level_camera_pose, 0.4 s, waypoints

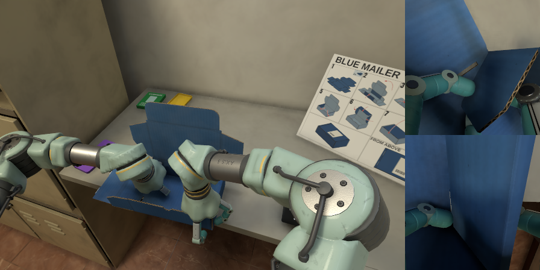R -18 604 348, 9 100 -3, 69 -8 -72, 41, tips 0 -32 134, 25 15 133, -21 12 133. L -165 610 500, 6 89 45, 24 -45 86, 2, tips 0 6 132, 15 3 130, -5 -2 132. Base. Camera 615, -3 64 77, 100 5 0
R496651337509600497569492428041t500500500i500500500m500500500 L459653375506589545524455586002t500500500i500500500m500500500 B500500500

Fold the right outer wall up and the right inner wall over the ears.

R497653338497600501569503428037t500499500m507496500 L457658374503589545526456586013t500481485i475503482m520511477
